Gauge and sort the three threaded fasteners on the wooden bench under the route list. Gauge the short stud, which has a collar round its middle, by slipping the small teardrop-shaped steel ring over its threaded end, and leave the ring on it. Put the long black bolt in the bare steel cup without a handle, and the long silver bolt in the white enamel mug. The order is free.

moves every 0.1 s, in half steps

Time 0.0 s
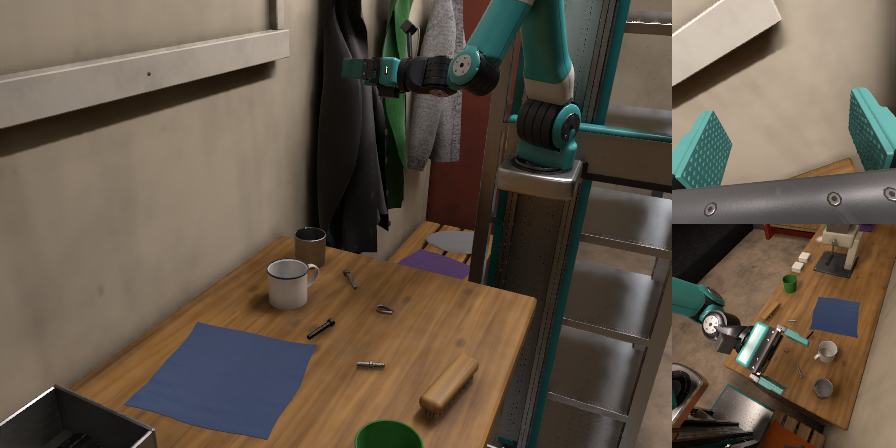C524 R510555572413507549549529582094e593498553

R500500500500500500460
R500518494497502497460
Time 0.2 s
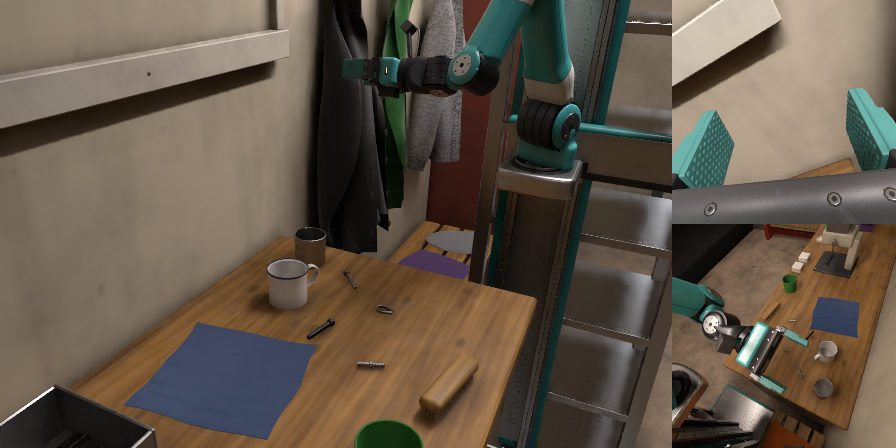C524 R510556572413507550549530582079e593498553

R500546483494506489460
R501576470488512482476
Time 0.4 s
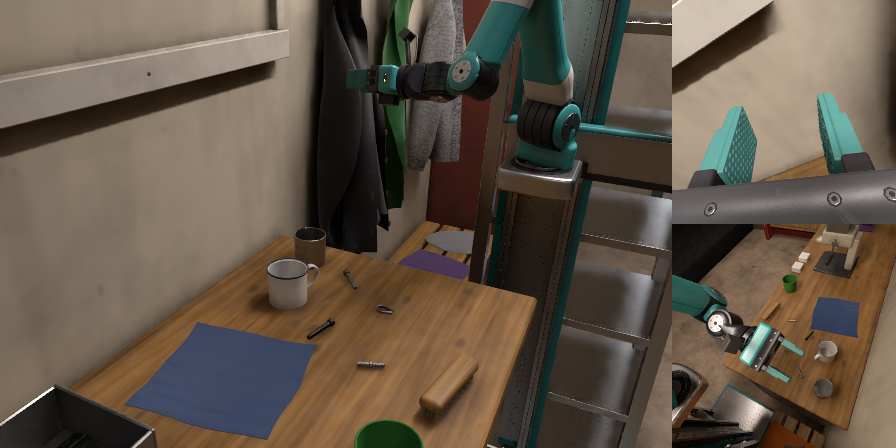C524 R510562569416513552553529579044e591499551

R502600464484516476500
R501612460483518474500
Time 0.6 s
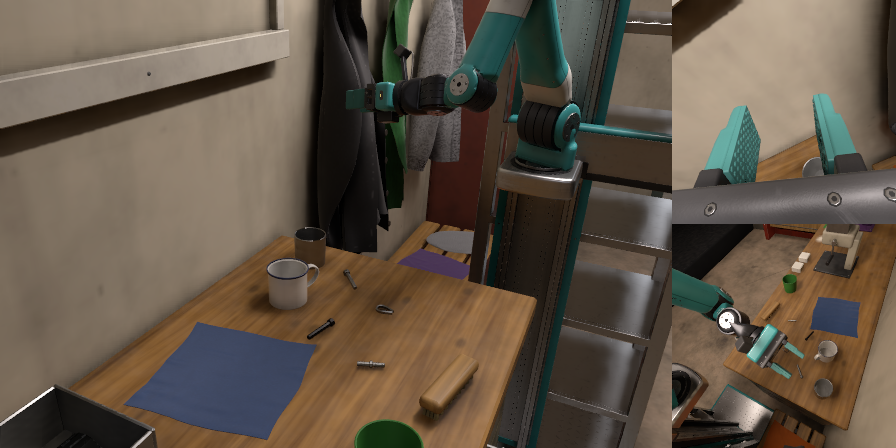C524 R510573565421524556561529574044e587503545

R502616458481518473500
R503616456481518473500
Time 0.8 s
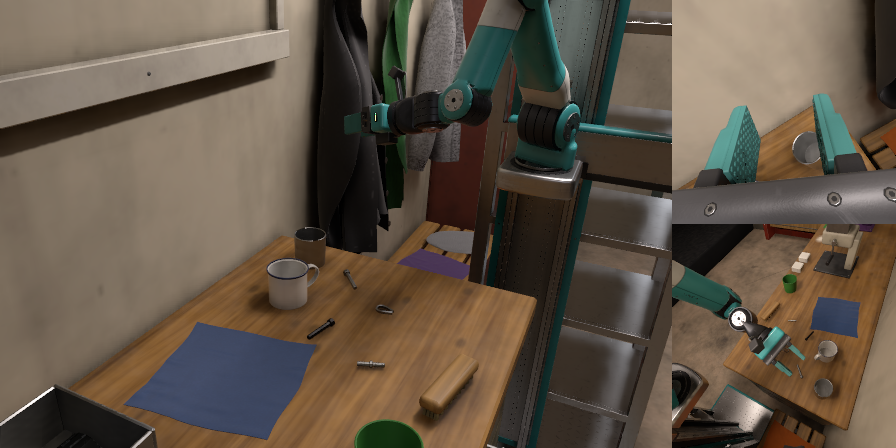C524 R511585561427535559568528567044e582507539

R504614458481518473500
R505616457482518471500
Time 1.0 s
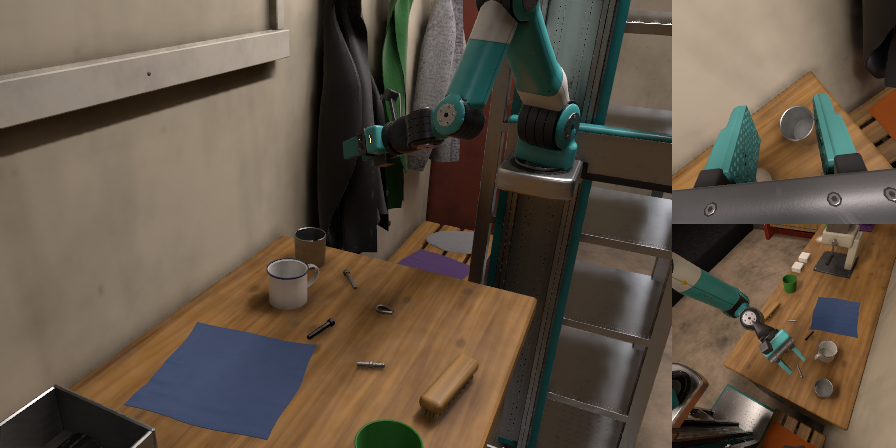C524 R511595557434544561574526562044e577512534

R505610457482518471500
R505614457482518471500
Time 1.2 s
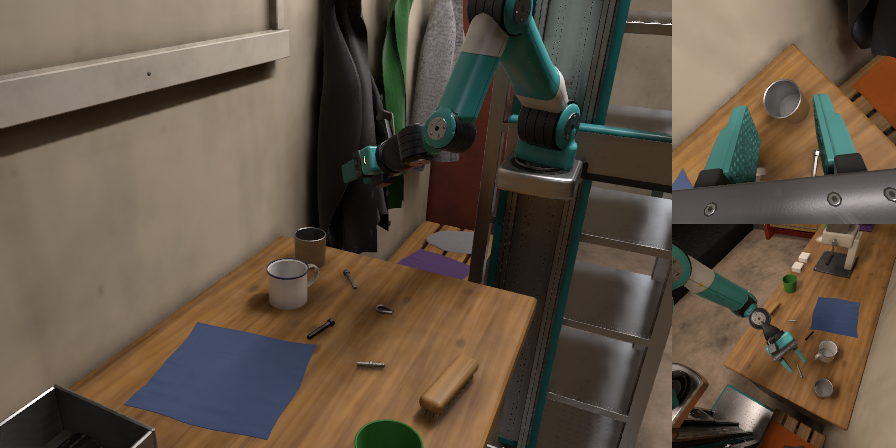C524 R511610551445557562582521554044e573518530

R505614457483520474500
R505612457483520474500
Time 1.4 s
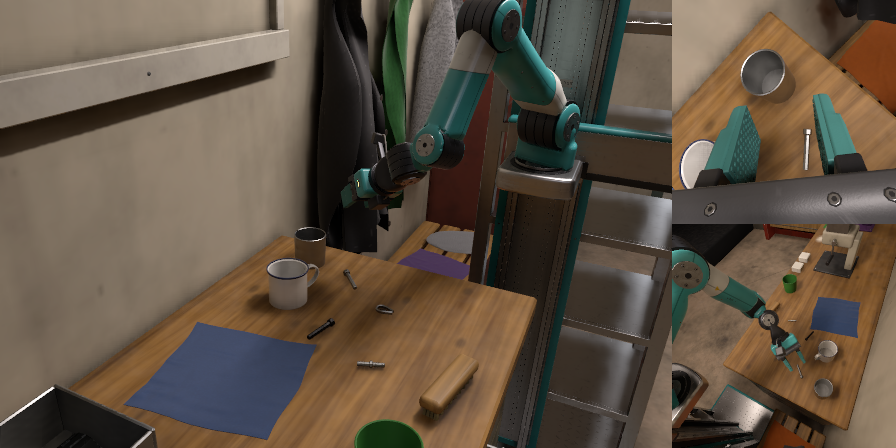C524 R512622547456565562587515546044e568524527

R505610457483518474500
R506606457483518474500
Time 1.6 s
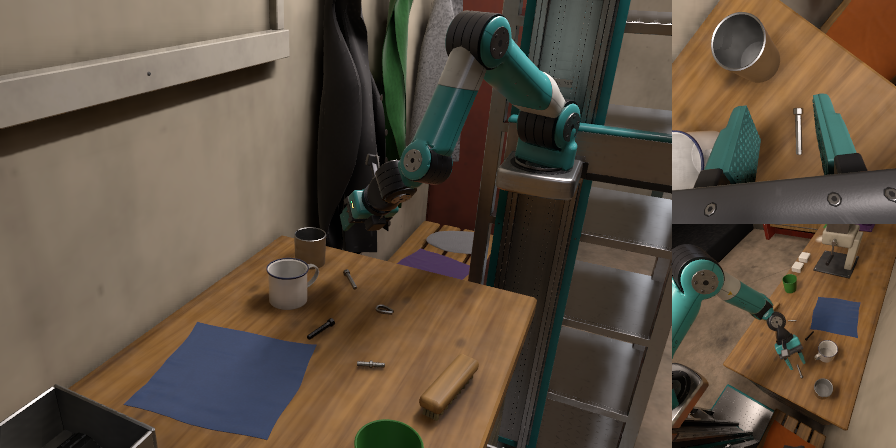C524 R512634542467573560592509539044e564531524

R506598459484516476500
R504576469486514481500
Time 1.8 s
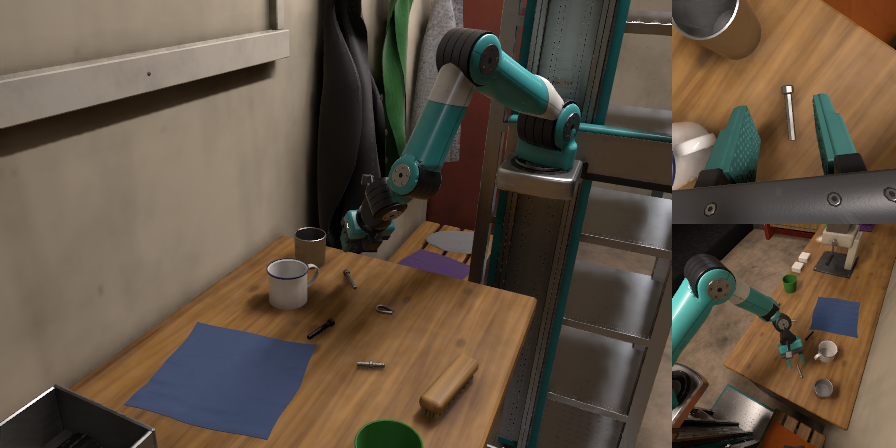C524 R513644538477578558594504533044e560538522

R502552479490510487500
R501526487494504493500
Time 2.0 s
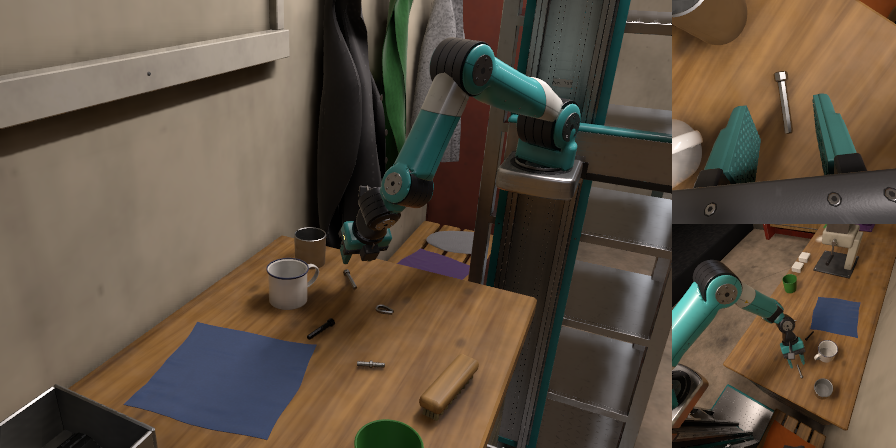C524 R513648536482581556595501530044e557543521

R500512496499502497500
R500502500
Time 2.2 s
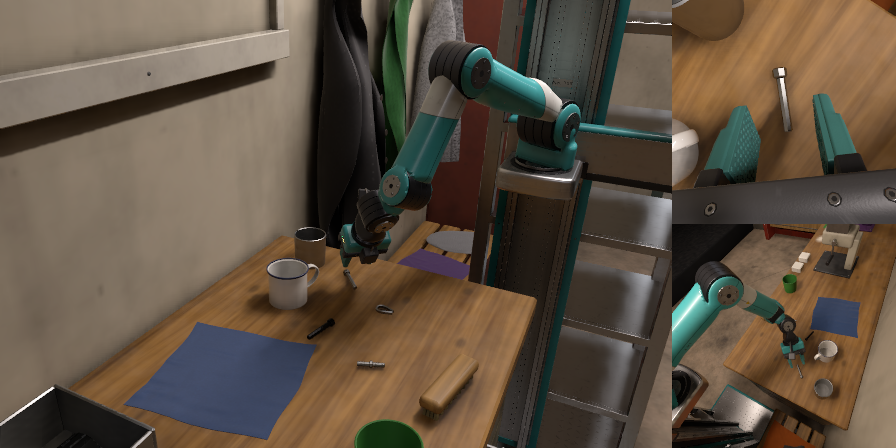C524 R513649536482581556596500530044e557544521

R500500500500500500500
R500498500500500500490
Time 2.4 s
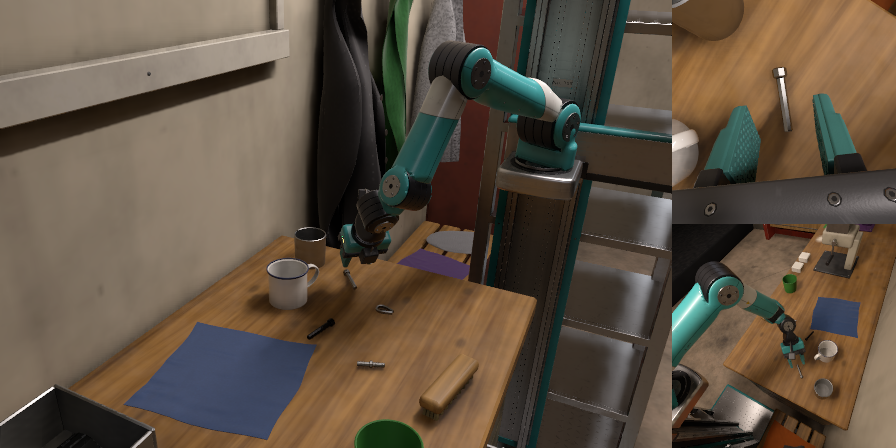C524 R513649536482581556596500530043e557544521

R498512499
R496536498500502500500
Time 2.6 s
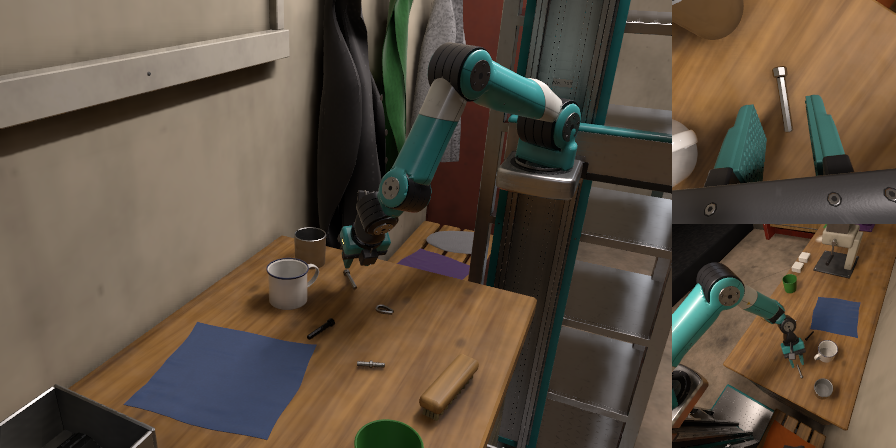C524 R513651536483581556596500529034e557545521

R494546498
R494540500500502500500
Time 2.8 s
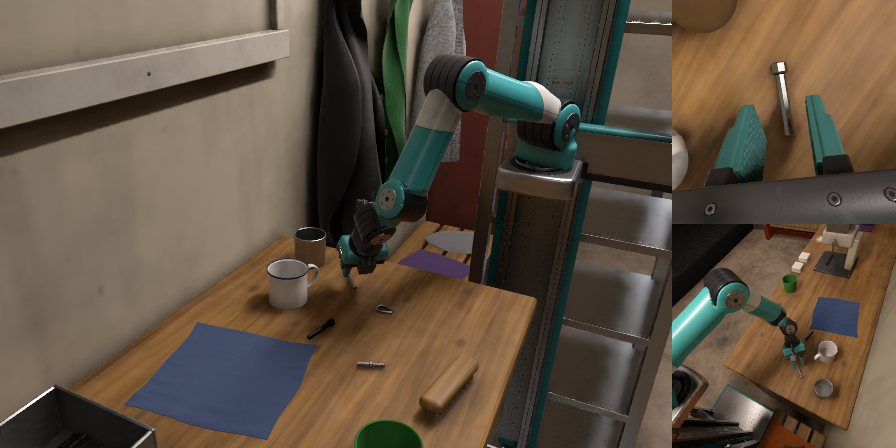C524 R512655536483581557596500529034e555549520

R496524498
R498510499
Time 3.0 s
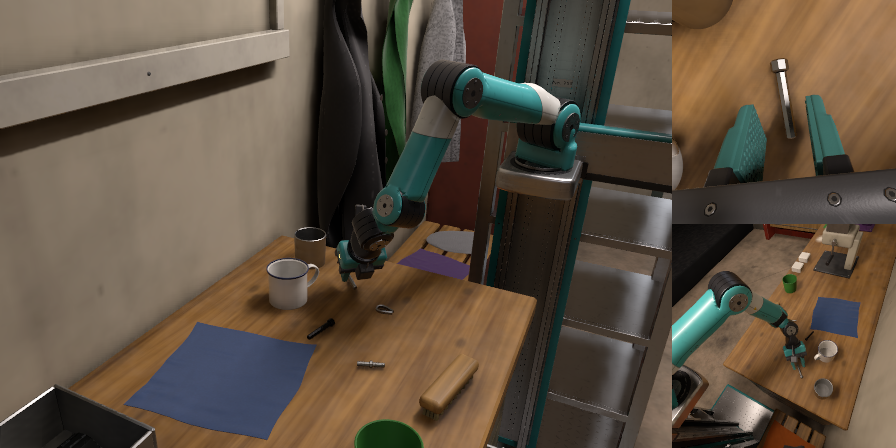C524 R512658536484581557596500528034e554552520

hold
hold
R502502501
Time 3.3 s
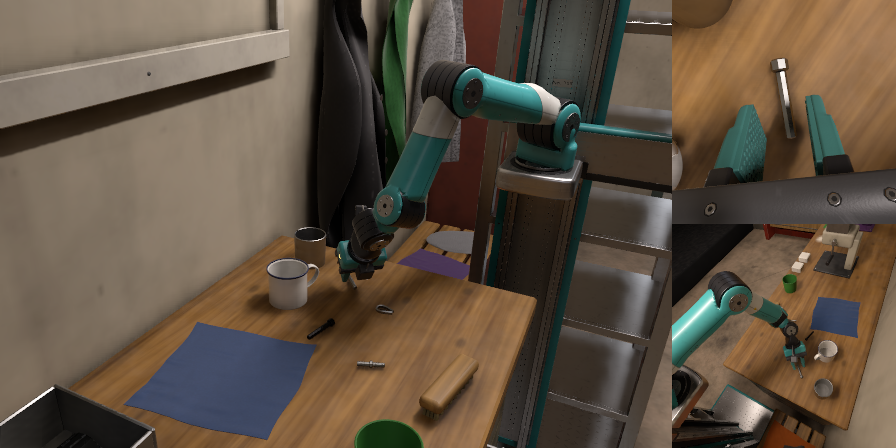C524 R512658536483581557596500528034e554552520

R500506500
R500510500
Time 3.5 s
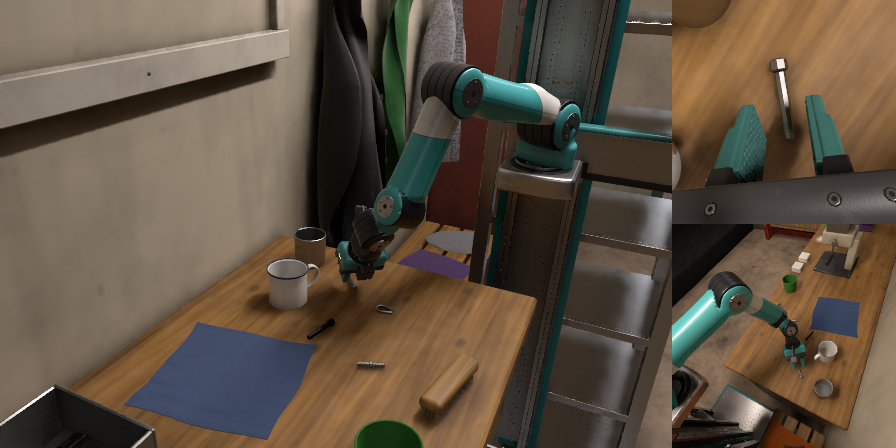C524 R512659536483581557596500528034e554553520

R500510500
R500510500
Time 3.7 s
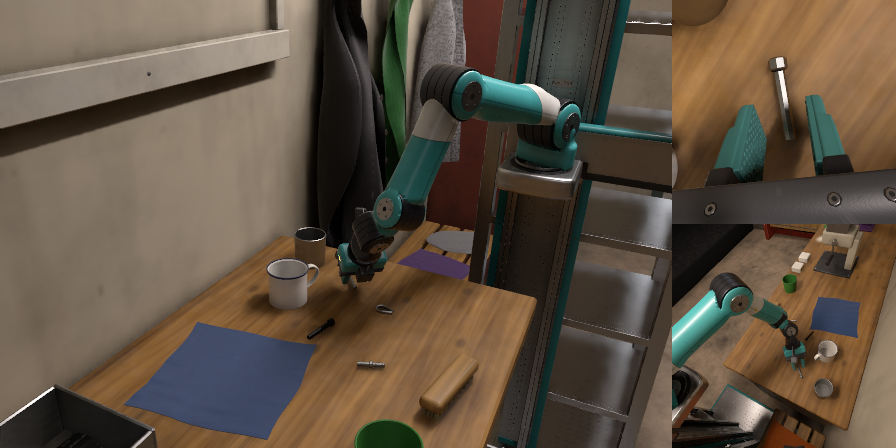C524 R512660536484581557596500528034e554554519

R500510500
R500510500
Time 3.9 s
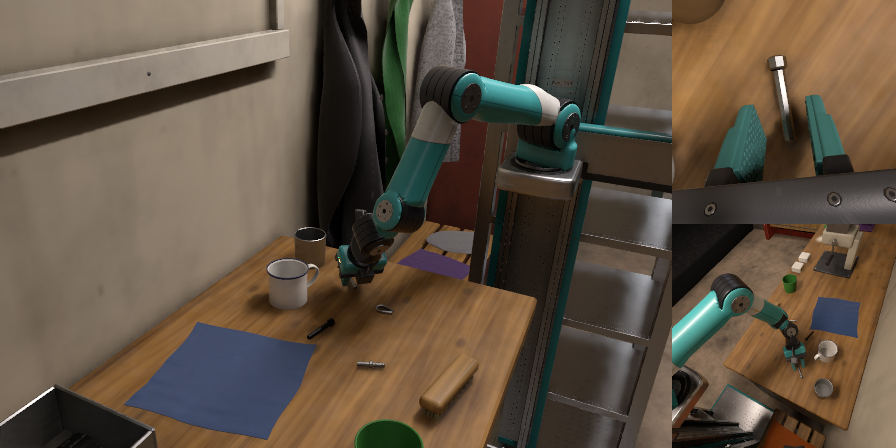C524 R512661536483581557596500528034e553555519

R500512500
R500512500
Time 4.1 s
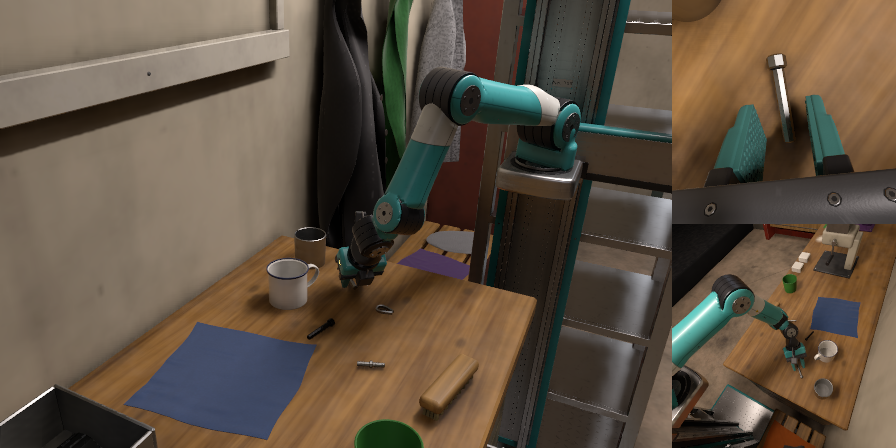C524 R512662536483581557596500528034e553556519

R500510500
R500510500
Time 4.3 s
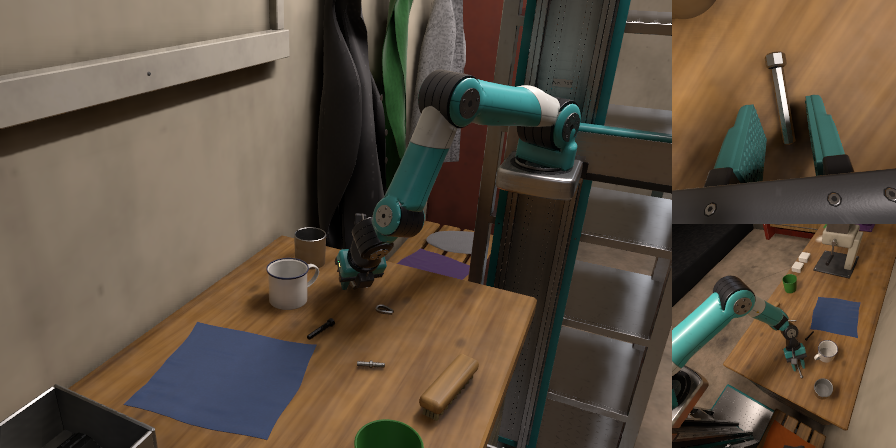C524 R512664536483581557596500528034e553557519

R500512500
R500500500
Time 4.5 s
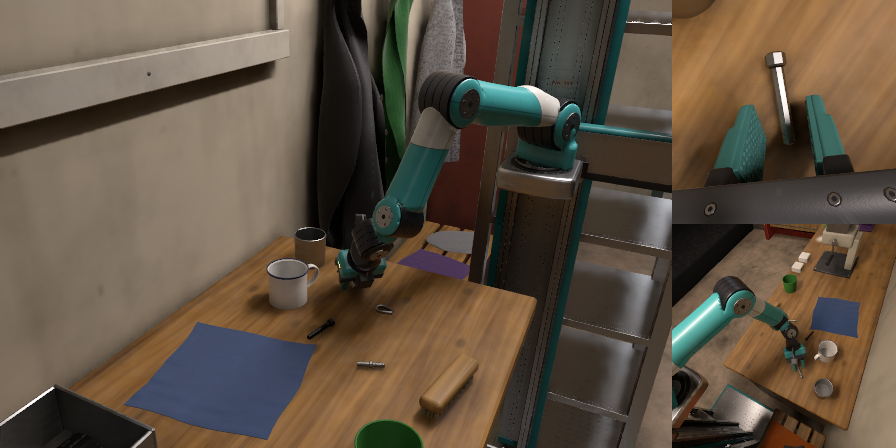C524 R512664536483581557596500528035e553557519

hold
hold
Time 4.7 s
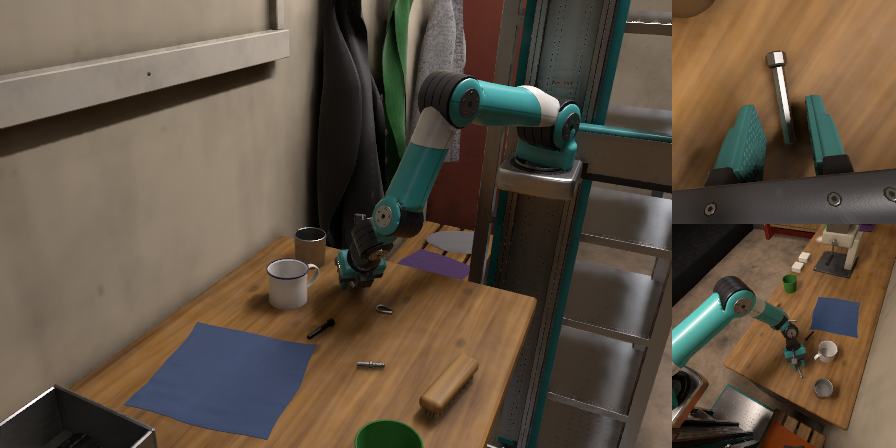C524 R512664536483581557596500528034e553557519

hold
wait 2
R501500503500502500496
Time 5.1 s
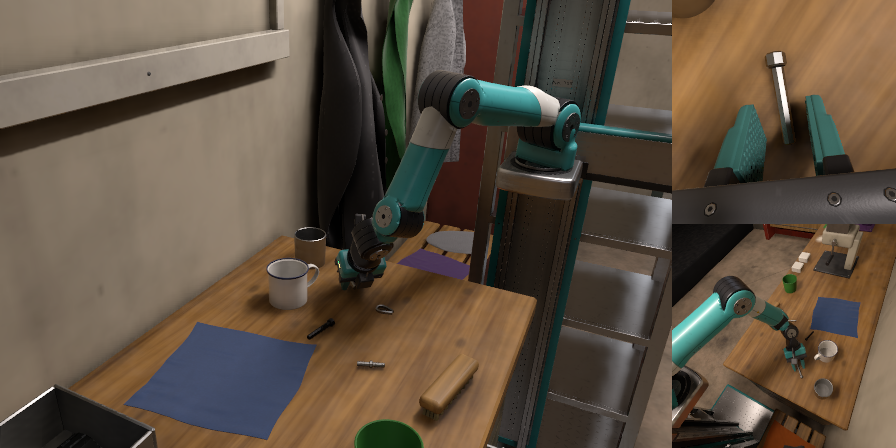C524 R512664536483581557596500528034e553557519

R500498504500502500466
hold
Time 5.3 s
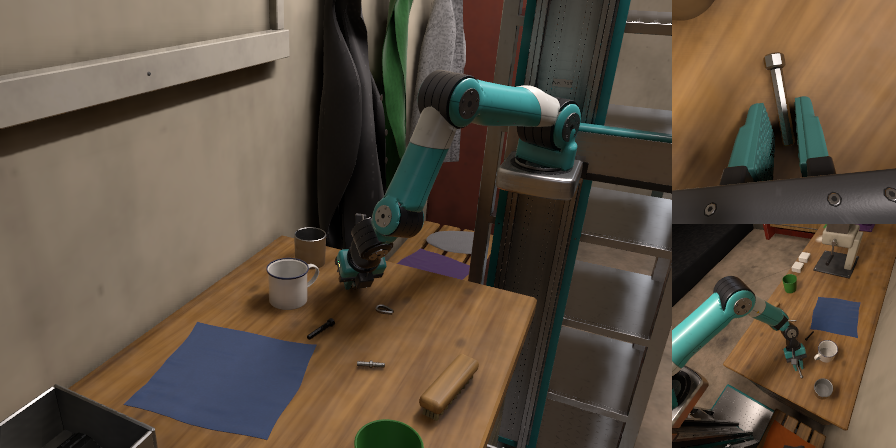C524 R512664536484581557596500527009e553557519

hold
hold
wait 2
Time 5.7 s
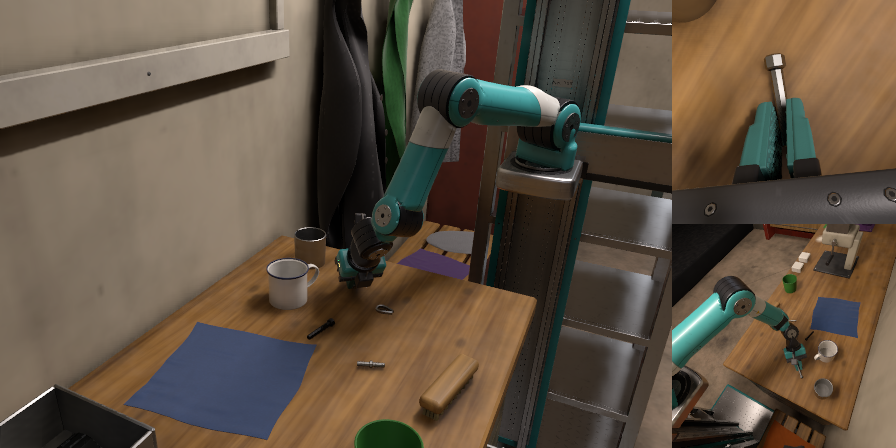C524 R512663536484581557596500527008e553557519

R504474502497504501500
R508448501494510504500
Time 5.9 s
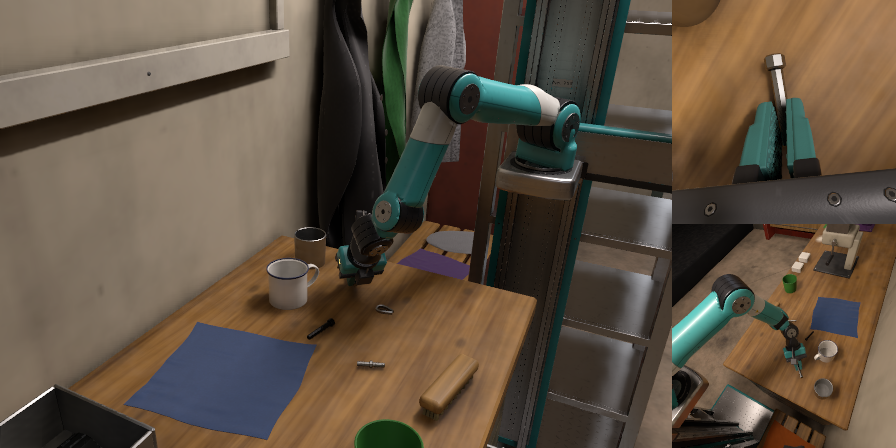C524 R512660536484581556597501525008e553555520

R500436494484524508500
R484440485473540513500
